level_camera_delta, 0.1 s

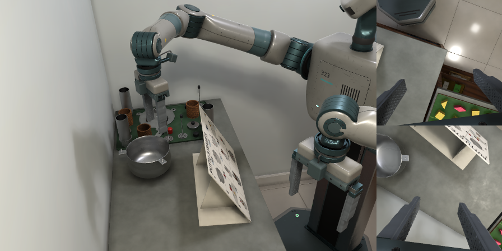R -134 620 900, 0 100 0, 55 0 -84, 72. L 271 652 563, 0 100 0, 57 0 -82, 128. Base. Camera 1050, -3 58 82, 100 5 0

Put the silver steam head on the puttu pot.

R487531556500515500478 L500500500 B500500500
